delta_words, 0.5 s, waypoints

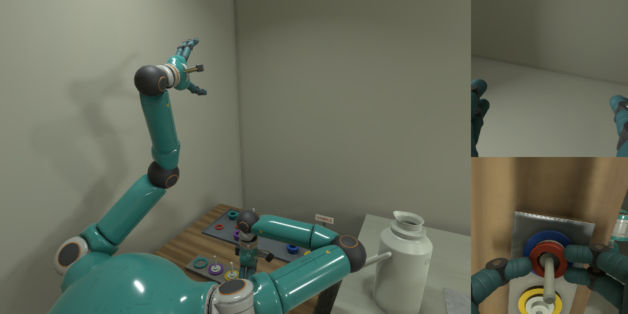R 15 724 792, 0 100 0, -34 0 -94, 29, tips 0 -26 130, 12 21 130, -12 21 130. L -116 26 912, 36 -8 93, 14 99 3, 126, tips 0 75 145, 12 -74 147, -12 -74 147. Base. Camera 756, -2 33 94, 100 5 0

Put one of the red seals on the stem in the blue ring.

R up 12 away 1 open 1t500505499i500498500m500498500 L right 0 B500500500
